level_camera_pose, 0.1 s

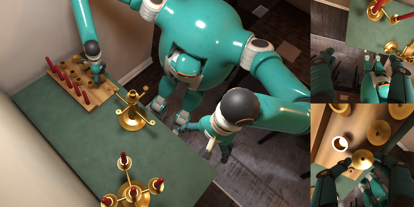R -214 960 662, 0 100 3, 8 -3 100, 50, tips 0 -33 145, 12 34 147, -12 33 147. L 195 572 182, 0 100 0, -85 0 52, 126, tips 0 75 145, 12 -74 147, -12 -74 147. Base. Camera 1014, 9 88 47, 100 -10 0
R447740416500600503508497600050t500500500i500500500m500500500 L549643296500600500415500552126t500500500i500500500m500500500 B500500500

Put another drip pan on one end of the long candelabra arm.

R447739415500600503508497600035t500504499i500497499m500498500
